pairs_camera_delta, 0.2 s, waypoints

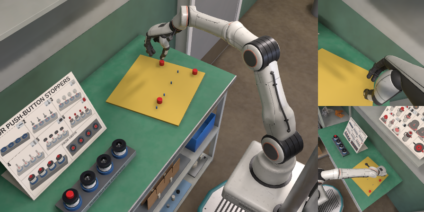R -10 -254 1683, -3 66 75, -83 -44 35, 37, tips 21 37 177, 34 95 178, 9 95 178, -14 57 94, -30 55 85. Base. Camera 1201, 0 -67 -74

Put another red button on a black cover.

position x=+18 y=-14 z=+44 rotation rx=+0.5 ry=+0.1 rz=+0.2 grip=+1 thumb thumb_x=+0 thumb_y=+0 thumb_z=+0 index index_x=+0 index_y=+0 index_z=+0 middle middle_x=+0 middle_y=+0 middle_z=+0 ring ring_x=+0 ring_y=+0 ring_z=+0 little little_x=+0 little_y=+0 little_z=+0 | base forward=+0 left=+0 turn_left=+0.0
